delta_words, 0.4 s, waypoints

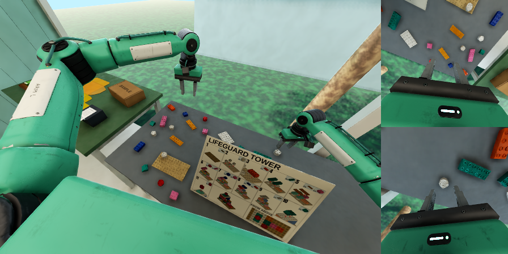R 506 583 383, 1 100 0, -100 1 -1, 48. L -9 346 532, 1 100 0, -97 1 26, 48. Base. Head 15 48. Camera 670, 0 75 67, 100 0 0

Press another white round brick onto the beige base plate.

R down 34 away 3 tipaway 0 L left 87 down 114 away 40 tipaway 0 B500500500 E499500
